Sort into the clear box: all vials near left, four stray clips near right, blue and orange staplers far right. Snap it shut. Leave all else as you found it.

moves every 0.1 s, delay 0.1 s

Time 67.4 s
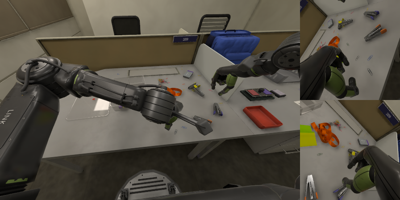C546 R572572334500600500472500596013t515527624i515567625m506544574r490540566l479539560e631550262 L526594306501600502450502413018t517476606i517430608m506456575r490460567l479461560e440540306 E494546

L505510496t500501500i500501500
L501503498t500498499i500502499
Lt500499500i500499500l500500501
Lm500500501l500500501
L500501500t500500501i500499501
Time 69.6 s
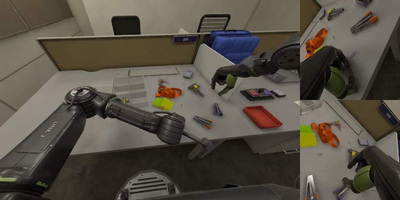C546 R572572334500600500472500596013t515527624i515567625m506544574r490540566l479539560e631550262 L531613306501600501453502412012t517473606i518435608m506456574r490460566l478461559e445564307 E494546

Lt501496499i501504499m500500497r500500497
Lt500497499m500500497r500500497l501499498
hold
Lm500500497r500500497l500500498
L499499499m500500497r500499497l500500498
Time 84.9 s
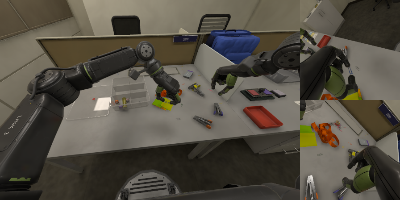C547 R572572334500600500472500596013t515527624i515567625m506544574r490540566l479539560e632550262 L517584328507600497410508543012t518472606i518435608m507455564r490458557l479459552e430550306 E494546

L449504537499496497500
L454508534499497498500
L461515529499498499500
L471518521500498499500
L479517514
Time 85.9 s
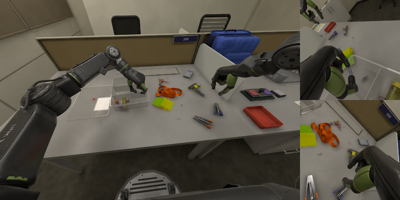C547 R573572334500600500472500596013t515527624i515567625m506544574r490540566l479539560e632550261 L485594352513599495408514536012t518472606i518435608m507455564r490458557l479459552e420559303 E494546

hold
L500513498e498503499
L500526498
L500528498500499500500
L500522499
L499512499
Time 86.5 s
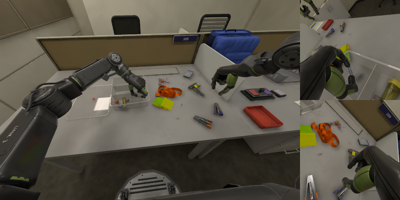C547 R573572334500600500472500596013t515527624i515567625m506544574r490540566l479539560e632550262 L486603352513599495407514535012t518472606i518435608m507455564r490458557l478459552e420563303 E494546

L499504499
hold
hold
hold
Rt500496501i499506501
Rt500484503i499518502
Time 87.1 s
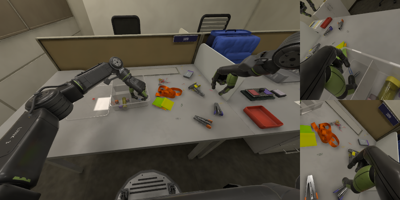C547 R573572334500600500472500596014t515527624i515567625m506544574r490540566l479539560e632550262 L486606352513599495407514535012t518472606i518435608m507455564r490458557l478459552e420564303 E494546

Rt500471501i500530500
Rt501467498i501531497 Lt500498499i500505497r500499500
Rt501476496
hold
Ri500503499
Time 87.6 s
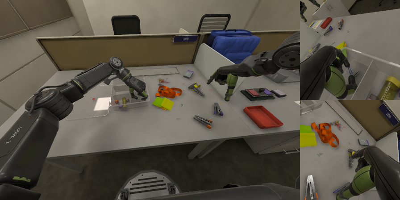C547 R573572334500600500472500596068t515490624i515604624m506544574r490540566l479539560e632550262 L486606352513599495407514535013t518472607i517435607m507455564r490458558l479459552e420564303 E494546

hold
hold
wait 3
R496503510500502500500t500516501i500484501 Lt500499499i501502499
R492507522500505500500t500518499i500482499 L499496499t500499500i500501500
R488511533500509500500t500516495i500485495 L499485500t500502500i500498500
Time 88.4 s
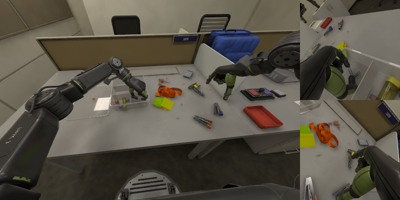C546 R572573337500600500474500597059t516496624i515596625m506544574r490540566l479539560e631550263 L486606352513599495407514535013t518472607i518435607m507455564r490458558l479459552e420564303 E494546

R486513540501513500500t500512489i501487483 L499470499t499504501i499496500
R484516545501517500500t500511485i501489485 L496457497500496500500t499504500m500500501r500500501l500500501
R484518548501520500500t501512488i501490490 L490451495500491500500t499502500m500501505r500502503l500502503e481474494
R483522548501521499500t500511494 L471459487501483501500m500500506r500502504l501503503
R484526545501520499500t500503498i500499499m500500499l500500499 L453472480500476502500m500500506r500502504l501502503
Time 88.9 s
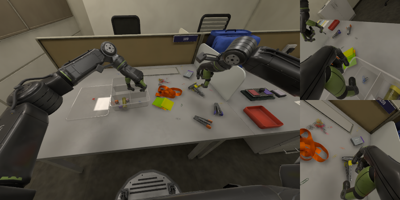C547 R564582360500600500503500600026t516518608i516575608m506544574r490540566l479539560e622548283 L483587350513599497404513526018t517476607i517431607m507456567r490459560l478460554e416556301 E494546

R487529536501517499500t500503499i500495500m499500500l500501500 L443484476500471502500m500501505r500502503l501501502
R491529527502513500500m499500500 L444489476500470502500m500501504r500500502l500500502
R494525518502509500500m500500501 L448492476499469502500r500500502e449492447
R496519512501506500500t500502500i500499500 L451492478499469502500r500500502l500500502
R498509506t500500499i500498499m501500500l500499500 L453493480499469502500r500500502
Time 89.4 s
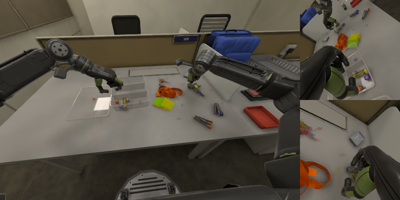C547 R559598377500600500528500596019t516523606i517570608m506544575r490540566l479540560e608553300 L451579337508600503406509466018t517476607i517431607m507457574r490461564l479462558e380550272 E494546

R500503502t501502499i501496498m500500498r500500499l500500498 L454494481499469502500
Rt501500500i500499499m500500499r500500501l500499500 L453494480498469502500r500499501l500499501
Rt501501501i500501501r500500501 L453493480498469502500
Rt500500501m500500501r500500501 L452493481498468502500
L450493480498469501500
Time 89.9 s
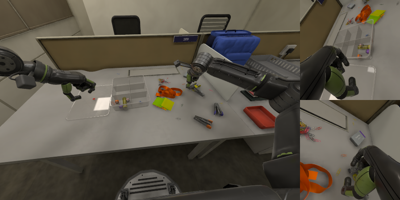C547 R558599378500600501528499596017t517524607i517569608m506544574r490540567l478538560e608553301 L425576327503600504441505419018t517476607i517431607m507457574r490460566l478461559e369550245 E494546

Ri500501500 L448492479498470501500
L446492479497471501500
L449492480497475501500
L456493482498481501500
L466494486499487501500
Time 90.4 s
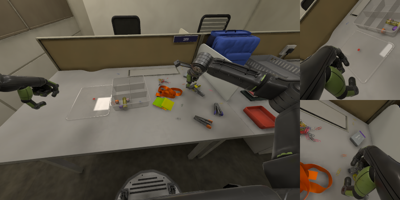C546 R559599378500600501528499596017t517524607i517570608m506544574r490540566l478538560e608553301 L397572316501600501486501401018t517476607i517431607m507457574r490460566l478461560e368552226 E494546

L475495490499491501500
L487497495
hold
hold
hold
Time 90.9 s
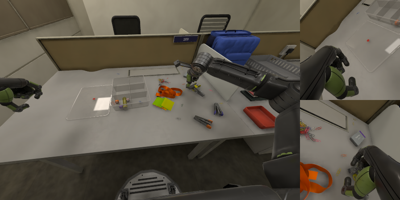C546 R559599378500600501528499596017t517524607i517570608m506544574r490540566l478538560e608553301 L390571313501600500494500400018t517476607i517431607m507457574r490460566l478461560e368553222 E494546

hold
hold
R502499499 L502499499
hold
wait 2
R499510504500501500500 L501499500
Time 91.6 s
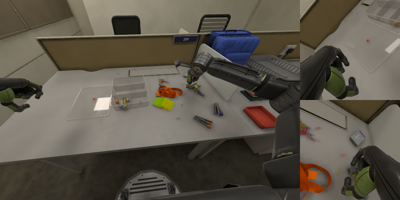C546 R559599378500600501528499596017t517524607i517570608m506544574r490540566l478538560e608553301 L391571313500600500494500400018t517476607i517431607m507457574r490460566l478461560e368553222 E494546

R497520507
R497527506500501500500 L501499500
R498527504
R499522501501501500500
R500515500
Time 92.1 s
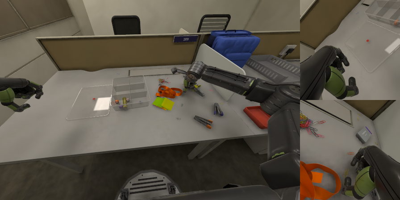C547 R558611381500600501530499595017t517524607i517570608m506544574r490540566l478538560e606558303 L391571313500600500494500400018t517476607i517431607m507457574r490460566l478461560e368553222 E494546

R501508499
Rl501501500
R501501499
hold
Rt500505500i500495500
hold
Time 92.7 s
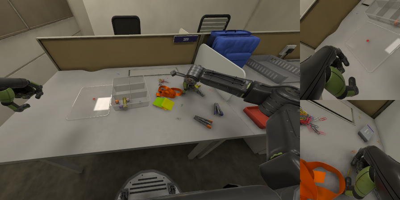C546 R558613381500600502530498595016t517525606i517569608m506544574r490540567l479539560e605560303 L391571313500600500494500400018t517476607i517431607m507457574r490460566l478461560e368553222 E494546

Ri500495500
Ri500495500
Rt500498500i500499500
Rt500500499i500497499m500500498r500500498l500500498
Rt500502498m500500497r500500497
Rt501503499i501496499m500500497r500500497l500500497
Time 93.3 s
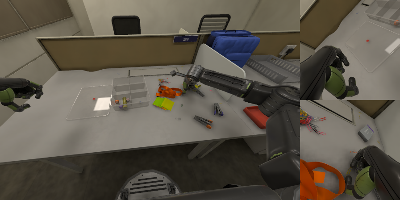C546 R558613381500600502530498595012t517527606i518564607m506544572r490540565l479539558e605560303 L391571313500600500494500400018t517476607i517431607m507457574r490460566l478461560e368553222 E494546

Rm500500497r500500497
Rt500503499m500500497r500500497l501500498
Rm500500497r500500497l501501498
Rm500500497r500500497l500501498
R501497500
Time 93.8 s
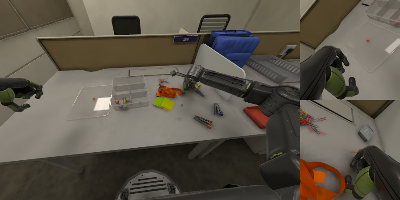C546 R558613381500600502530498595011t518528606i518565608m506544568r490540561l479540555e606560303 L391571313500600500494500400018t517476607i517431607m507457574r490460566l478461560e368553222 E494546

R501493500m500500497r500501498l500500498
R500490500
R500488499t499501499m500501499l500501499
R498479498i500496498m500500501r500501500
R496469498500499500500m500500502l500500501e500485501
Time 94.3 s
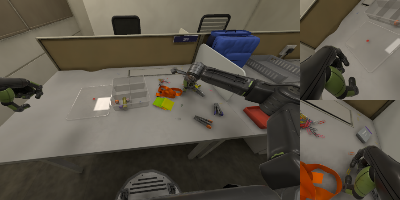C546 R557607380500600501531499595011t517528607i518565608m506544565r490541559l478541553e606558303 L391571313500600500494500400018t517476607i517431607m507457574r490460566l478461560e368553222 E494546

R492459496501493500500m500500502r500500501e501480499
R487453493502487499500
R473457487504481499500
R457466482505476500500
R449481480505473500500
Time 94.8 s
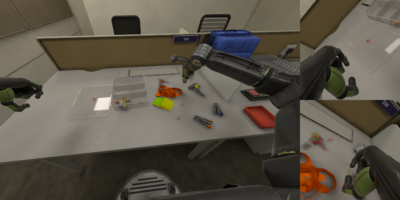C546 R547588377501600506508494599011t517528607i517565608m506544567r490541560l478541554e606550302 L391571313500600500494500400018t517476607i517431607m507457574r490460566l478461560e368553222 E494546

R448491479505471500500e495498504
R448498479505471501500e494501505
R450499479506471502500e494504505
R450501479505471503500e491506507
R448500479505471504500t500502499i501496498e488506509
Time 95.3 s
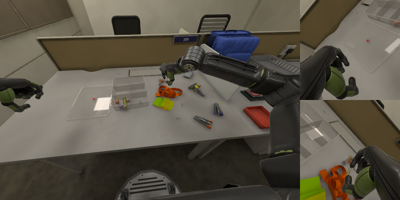C546 R516584364493599515452483586011t517528607i517565608m506544567r490541560l478541554e602550305 L391572313500600500494500400018t517476607i517431607m507457574r490460566l478461560e368553222 E494546

R447502479504472504500i501495498m500500499r499501499e485508511
R447506479504473504500t500503499m500500498l500500499e480510513
R452512481503477504500t500503498r500501498e480511512
R461516485502483504500
R472516489501489503500m500500499
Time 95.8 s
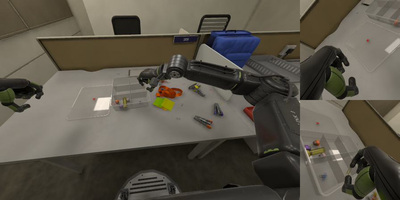C546 R489589354479597515421474555011t518528607i518564608m506544565r490542558l478541553e592555312 L391572313500600500494500400018t517476607i517431607m507457574r490460566l478461560e368553222 E494546

R482515492500493502500t500502498i501496498
R492509496500496501500t499501499i500497499m500500501r500500501
Rm500500502l501500501
R501499499r500499502
Rm500500502
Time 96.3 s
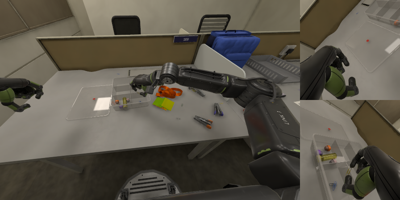C546 R484593351477596514417473549011t517528607i517565608m506544566r490542559l479541553e589558313 L391572313500600500494500400018t517476607i517431607m507457574r490460566l478461560e368553222 E494546

R501501499
R502514500
R502527501
R502531501500499500500
R502525500
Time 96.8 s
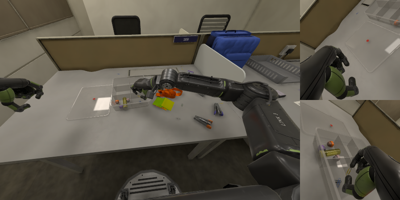C546 R484601352477596514417473549011t517528607i517565608m506544568r490541560l479541554e589562313 L391572313500600500494500400018t517476607i517431607m507457574r490460566l478461560e368553222 E494546

R501514500
hold
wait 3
Rl500500501
Rt500500499i500499500l500500501
Rt500499500i500501500l500500499
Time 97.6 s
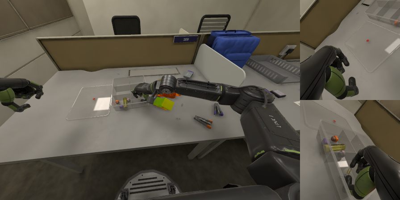C546 R484607352476596514417473549011t517528607i517565608m506544568r490541560l479540554e589566312 L391572313500600500494500400018t517476607i517431607m507457574r490460566l478461560e368553222 E494546

Rt500496501i500503500l500500499
Rt499495501i499505500
Rt500497500m500500503r500500502l500500502
Rt500500499i500502499m500499504r500499503
Rm500499505r500498503
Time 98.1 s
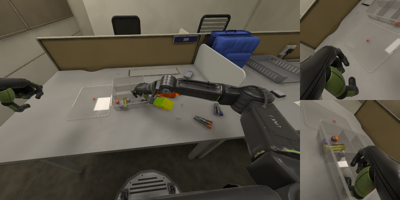C546 R484607352476596514417473549018t517523607i517569609m506544569r490541561l478540555e589566312 L391572313500600500494500400018t517476607i517431607m507457574r490460566l478461560e368553222 E494546

R501497499r500499503l500500502
R501485499m500500502
R501470500r500500502l500500502e501481502
R503457499501501500500r500500502e501473502
R509452498501502499500m500500501l501499502
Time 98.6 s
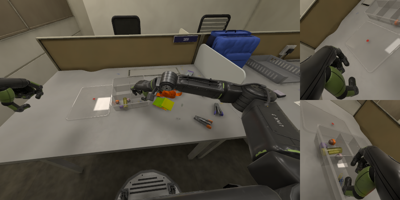C546 R484600352476596514417473549017t517524606i517569607m506543574r490540565l478540557e589562312 L391572313500600500494500400018t517476607i517431607m507457574r490460566l478461560e368553222 E494546

R530462497501504497500r500501501
R551478496501506496500
R562489495501508495500
R564496495501509495500e541492468
R563499495501509494500
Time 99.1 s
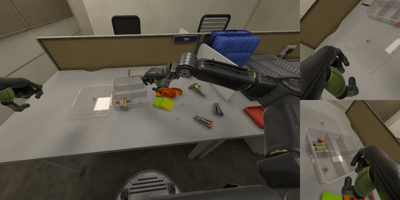C546 R507584351484597519421476557017t517525606i517569607m506543574r490540566l479539559e607551301 L391571313500600500494500400018t517476607i517431607m507457574r490460566l478461560e368553222 E494546

R563500495501510493500
R563500495501510492500
R563500496501510492500
R563500496500511492500
R563500496500511492500
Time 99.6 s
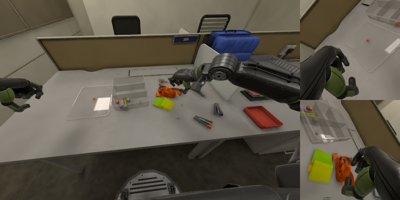C546 R538584349499597523430483569017t517525606i517569607m506543574r490540566l479539559e622551285 L391572313501600500494500400018t517476607i517431607m507457574r490460566l478461560e368553222 E494546

R563499496500510493500
R562500496499510493500
R562501497499510492500
R562502497499509493500
R561506497499508494500
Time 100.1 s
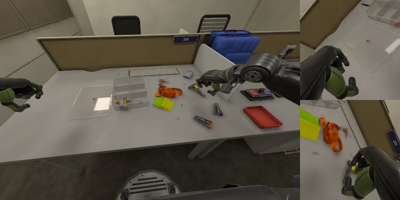C546 R572584348517596521443492582017t517525606i517569607m506543574r490540566l479539559e631553265 L391571313500600500494500400018t517476607i517431607m507457574r490460566l478461560e368553223 E494546

R558512497499507494500
R548520498499506495500
R537526498500505496500
R524525499500503497500
R516520500500502498500
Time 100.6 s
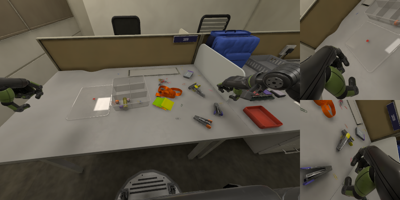C546 R602594346529594517453498588017t517525606i517569607m506543574r490540566l479539559e635554250 L391571313500600500494500400018t517476607i517431607m507457574r490460566l478461560e367553223 E494546

R508511500
R502504500
hold
hold
hold
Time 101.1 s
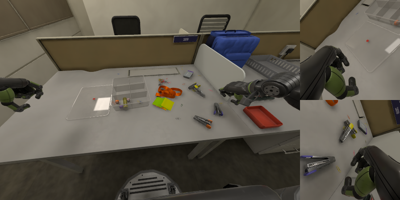C546 R605598346530594517454499589017t517525606i517569607m506543574r490540566l479539559e635554249 L391571313500600500494500400018t517476607i517431607m507457574r490460566l478461560e368553223 E494546

hold
R499499501
hold
hold
R500500501
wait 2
R501509507500502500500t500505500i500495500
R502519514500504500500
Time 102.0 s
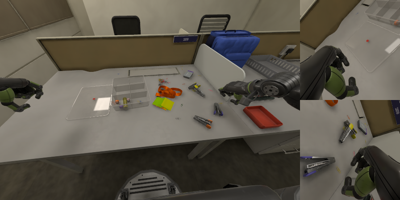C546 R605598347530594517454499589017t517525606i517569607m506543574r490540566l479539559e635554249 L391571313500600500494500400018t517476607i517431607m507457574r490460566l478461560e368553223 E494546

R503527514499504500500t501504500
R504528511500504500500i501495500
R503524505t500501500
R502516501t500502500
R501508500t500503500
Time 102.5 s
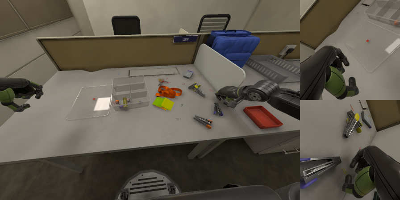C546 R607611352531594514460499592008t518530606i518562608m506543574r490540566l479539559e634555255 L391571313500600500494500400018t517476607i517431607m507457574r490460566l478461560e368553222 E494546

Rt500499500
Rt500501499i500497499m500500498r500500498l500500499
Rt500502499i500496499m500500497r500500497l500500497
Rm500500497
Rt500502500i500497500m500500497r500500497
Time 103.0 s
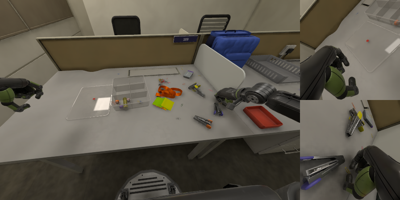C546 R607613352531594515460498592003t517533605i519558606m506543572r491540564l479539557e634556256 L391571313500600500494500400018t517476607i517431607m507457574r490460566l478461560e368553223 E494546

R500501499500500500500t500502500m500500497r500500497l500501498
Ri500498500m500500497l500501498
Rt500502500i500498500m500500497r500500497l500501498
Ri500498500m500500497l500501498
Rt500502499i500498500r499501498l500501498
Ri500498500m500501498r499501498
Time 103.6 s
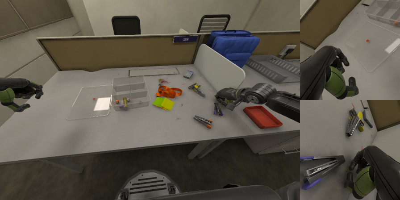C546 R607613352531594516460498592000t517536605i519555606m507543566r491540559l478541553e634556255 L391571313500600500494500400018t517476607i517431607m507457574r490460566l478461560e368553223 E494546

R501501496500500500500t501502500
R502501493501500501500i500498500r500501499
R503501491502500501500
R503501491i500497500r500501499
R503502492501500500500
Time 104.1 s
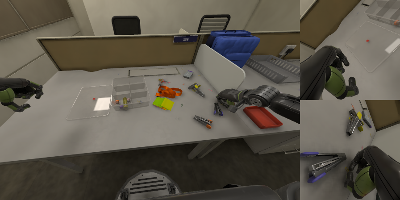C546 R608613350530594518460495592000t518537605i519555607m507544565r490542558l478541552e634555252 L391571313500600500494500400018t517476607i517431607m507457574r490460566l478461560e368553223 E494546

R503502493501500501500t500502500
R503502494
hold
Ri501496498
hold
R501502498
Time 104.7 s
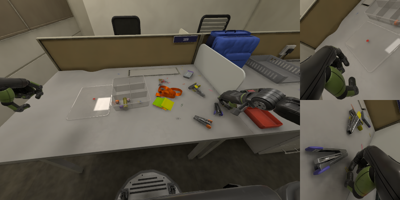C546 R608613347529594519460494591000t517537605i519554607m507544565r490542557l478541552e635554249 L391571313500600500494500400018t517476607i517431607m507457574r490460566l478461560e368553223 E494546

R502502493
R504502487
R505502484
R506502484
R504499490
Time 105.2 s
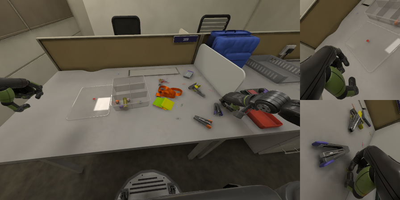C546 R610613343529594519460494592000t517537605i519554607m507544565r490542557l478541552e635553244 L391571313500600500494500400018t517476607i517431607m507457574r490460566l478461560e368553223 E494546

R501495496
R500491499
R500490500i500500501r500500501
Rt501502500i500499501m500500501
Rt501503499i500499500
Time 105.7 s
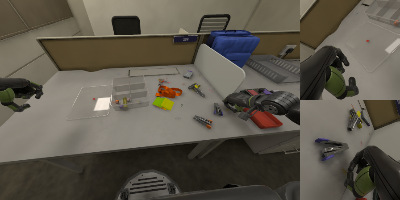C546 R610609340529594519460494592000t517538605i520552606m507544565r490542558l478541552e635552241 L391571313500600500494500400018t517476607i517431607m507457574r490460566l478461560e368553223 E494546

Ri500498499m500501500
Rt500503499i500497499m500500499r500500499
R500498500500502500500t500502499i500498499
R499494498499509502500t500497501i500504501m500500502r500500502l501499502
R498491496498517503500t499490501i498514501m500498504r500500504l500499503
R498492497498524504500t500486502i498518501m500499508r500497505l501498506
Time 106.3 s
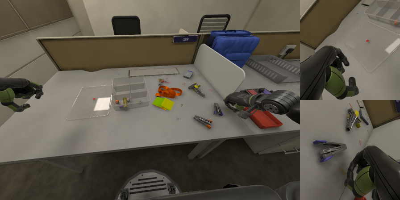C546 R610609340529594516466494594000t518539605i519552607m507544565r490542558l478541553e635552241 L391571313500600500494500400018t517476607i517431607m507457574r490460566l478461560e367553223 E494546

R499494500499528505500t499488500m500500506r500499506l500499504
R499495501499529506500m500501505r500499505l500499504
R500496500499529506500r500500502
R500496500500529506500t500499500r500500501
R499496500501529506500
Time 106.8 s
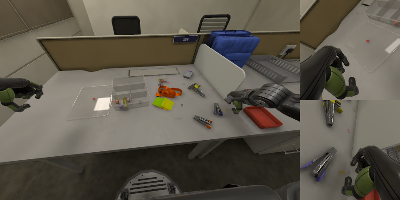C546 R610606338523597500515496599017t517525606i517569608m507544574r490540566l478539559e635554248 L391571313500600500494500400018t517476607i517431607m507457574r490460566l478461560e368553223 E494546

R499496500502529506500
R500497499502529505500
R500497499502529505500
R500497499503529505500
R499496499504529505500
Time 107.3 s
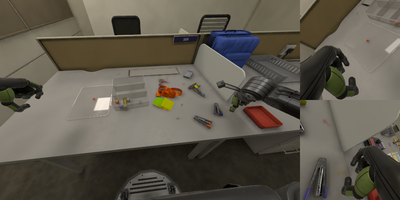C546 R609604337511599495565497576017t517524606i517570608m507544574r490540566l478539560e633555258 L391571313500600500494500400018t517476607i517431607m507457574r490460566l478461560e368553223 E494546

R498496499504529504500
R498496500504529503500
R498496500504526503500e495500518
R499497500503515502500e497498509
hold
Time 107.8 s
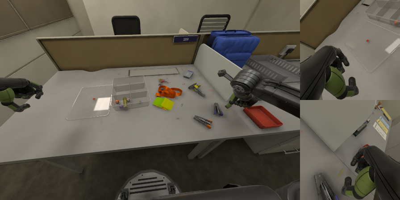C546 R608602337500600500595499530017t517524606i517570608m507544574r490540566l478539560e630556269 L391571313500600500494500400018t517476607i517431607m507457574r490460566l478461560e368553222 E494546

hold
hold
R502514503499501500500
R503527505
R502529504500501499500
